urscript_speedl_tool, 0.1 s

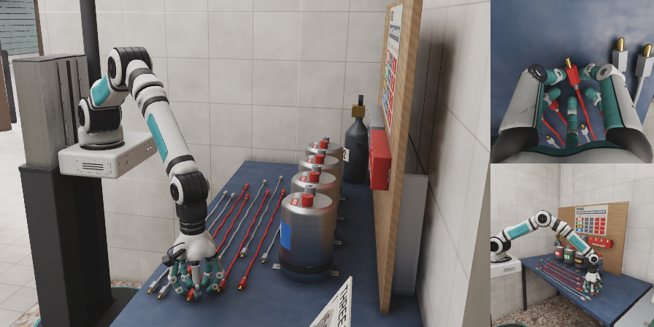R -112 619 996, 4 100 -1, -13 2 99, 44, tips 0 -29 147, 29 -10 147, 18 24 146, -18 25 147, -29 -9 147. Base. Camera 635, 0 29 96, 100 0 0

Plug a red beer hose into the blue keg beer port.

speedl(in_tool([0.000, 0.000, 0.000, 0.00, 0.00, 0.00]), a=5)
rq_move(199)
set_thumb([0.000, 0.016, 0.000])
set_index([-0.009, 0.003, 0.000])
set_middle([-0.010, -0.014, -0.001])
set_ring([0.009, -0.013, 0.000])
set_little([0.016, 0.006, 0.000])
set_base([0.000, 0.000, 0.00])
